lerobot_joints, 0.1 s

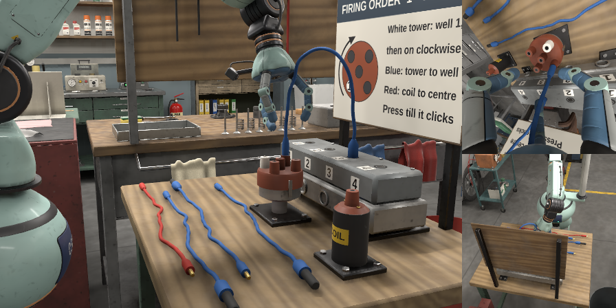R joints -9 24 91 -27 63 -16, 516 -18 205, 3 -39 -92, 78 58 -22, 72, tips 0 -44 146, 38 22 147, -38 22 147. Torso joints 290. Base. Camera 104 -855 326, 33 92 -21, 94 -34 -1
{"j1.pos": -8.8, "j2.pos": 23.9, "j3.pos": 91.5, "j4.pos": -27.1, "j5.pos": 62.7, "j6.pos": -16.1, "grip.pos": 50, "thumb_x.pos": 0.0, "thumb_y.pos": -43.9, "thumb_z.pos": 146.5, "index_x.pos": 37.6, "index_y.pos": 22.2, "index_z.pos": 146.6, "middle_x.pos": -38.1, "middle_y.pos": 22.1, "middle_z.pos": 146.5, "t1.pos": 289.6, "forward.pos": 0.0, "left.pos": 0.0, "turn_left.pos": 0.0}

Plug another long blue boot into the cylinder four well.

{"j1.pos": -5.8, "j2.pos": 20.3, "j3.pos": 94.3, "j4.pos": -31.0, "j5.pos": 64.6, "j6.pos": -25.2, "grip.pos": 51, "thumb_x.pos": 0.0, "thumb_y.pos": -44.6, "thumb_z.pos": 146.7, "index_x.pos": 38.1, "index_y.pos": 22.6, "index_z.pos": 146.7, "middle_x.pos": -38.6, "middle_y.pos": 22.3, "middle_z.pos": 146.6, "t1.pos": 289.6, "forward.pos": 0.1, "left.pos": -0.1, "turn_left.pos": 0.0}
